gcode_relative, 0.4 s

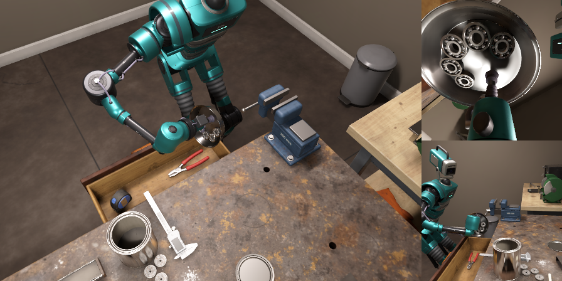R 382 -207 52, -16 93 -34, -90 0 44, 0. Camera 961 -589 896, -49 32 -81, 55 84 0

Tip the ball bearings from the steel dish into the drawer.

G91 G1 X0.6 Y-6.7 Z2.0 A16.0 B3.0 C0.4 S0.0
